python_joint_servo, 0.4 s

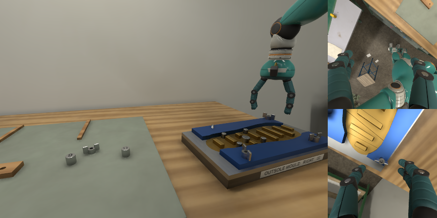R joints 6 121 -41 80 136 -56 -40, 275 -690 931, 0 -1 -100, 99 12 0, 78, tips 0 -49 153, 12 45 152, -12 45 152. L joints 170 87 -118 93 -48 116 -52, 327 330 1317, 0 0 -100, 0 -100 0, 126, tips 0 75 145, 12 -74 147, -12 -74 147. Torso joints 469. Base. Head -46 16. Camera 173 -67 1066, 67 -69 -28, -72 -70 0
right.servo_j([0.097, 2.116, -0.713, 1.405, 2.379, -0.980, -0.692])
right.gripper.move(0.078)
right.move_thumb(0.000, -0.049, 0.153)
right.move_index(0.012, 0.045, 0.152)
right.move_middle(-0.012, 0.045, 0.152)
left.servo_j([2.970, 1.517, -2.062, 1.626, -0.832, 2.023, -0.907])
left.gripper.move(0.126)
left.move_thumb(0.000, 0.075, 0.145)
left.move_index(0.012, -0.074, 0.147)
left.move_middle(-0.012, -0.074, 0.147)
torso.move(0.469)
base.move(0.000, 0.000, 0.000)
head.move(-0.799, 0.280)

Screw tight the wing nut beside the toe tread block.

right.gripper.move(0.046)
right.move_thumb(0.000, -0.037, 0.152)
right.move_index(0.012, 0.025, 0.150)
right.move_middle(-0.012, 0.025, 0.149)
